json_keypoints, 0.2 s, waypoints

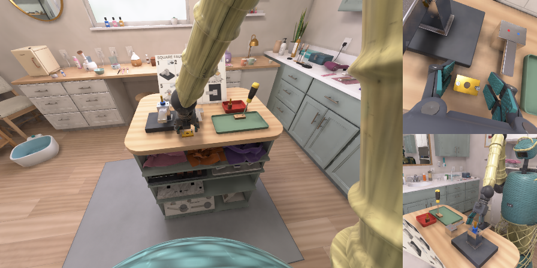R 677 24 37, 49 5 -87, 10 -99 -1, 73. Base. Camera 132 -33 462, 76 -2 -65, -4 -100 -2
{"arm": {"points": [618.2, 17.2, 141.6, 672.1, 70.3, 37.4, 681.5, -22.7, 36.9]}, "base": [0.0, 0.0, 0.000]}

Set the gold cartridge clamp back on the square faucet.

{"arm": {"points": [618.3, 17.4, 133.6, 672.5, 70.3, 29.5, 681.8, -22.6, 29.0]}, "base": [-0.4, 0.1, 0.000]}
